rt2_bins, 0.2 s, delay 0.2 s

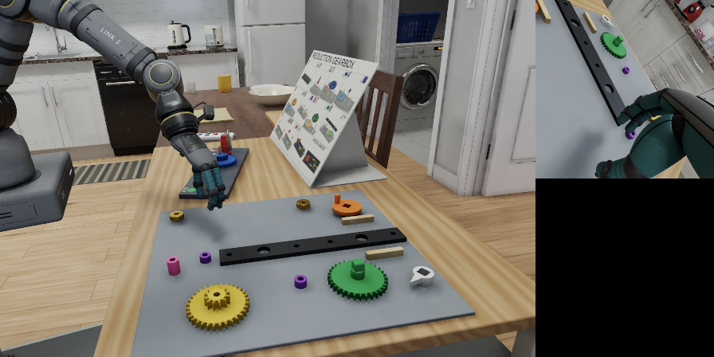R 455 -332 77, 0 1 -100, 23 -97 -1, 46, tips 13 10 105, 20 69 105, 5 69 105. Base. Camera 359 -946 363, 30 87 -39, 94 -34 -4

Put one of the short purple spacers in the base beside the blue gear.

0 123 111 121 129 127 115 109 128 128 128 128 128 128 128 128 128 128 128 128
